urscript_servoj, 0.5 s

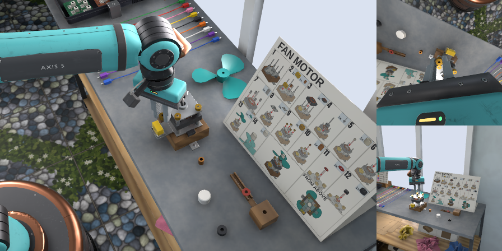R joints -5 -4 104 0 80 -46, 610 48 184, 0 -1 -100, -77 63 0, 16. Camera 542 -517 926, 13 57 -81, 97 -23 0
servoj([-0.0901, -0.0750, 1.8120, -0.0067, 1.4021, -0.7943])
rq_move(218)

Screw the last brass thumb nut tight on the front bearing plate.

servoj([-0.1609, -0.0093, 1.7019, 0.0006, 1.4424, -1.6910])
rq_move(255)
